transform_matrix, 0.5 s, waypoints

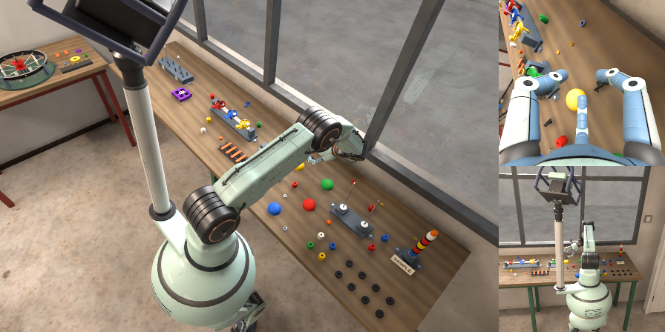R 598 128 69, 1 76 -65, 24 -63 -74, 49, tips 0 -32 147, 28 16 147, -28 17 147. Base. Camera -202 -365 1021, 42 49 -76, 76 -65 0
matrix: 0.970 0.242 0.014 0.598 0.147 -0.632 0.761 0.128 0.193 -0.736 -0.648 0.069; gripper: 0.049; thumb: 0.000 -0.032 0.147; index: 0.028 0.016 0.147; middle: -0.028 0.017 0.147
base: 0.000 0.000 0.000

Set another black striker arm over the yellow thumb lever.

matrix: 1.000 -0.004 0.017 0.606 -0.017 -0.545 0.838 0.127 0.006 -0.838 -0.545 0.061; thumb: 0.000 -0.033 0.147; index: 0.029 0.016 0.147; middle: -0.029 0.017 0.147
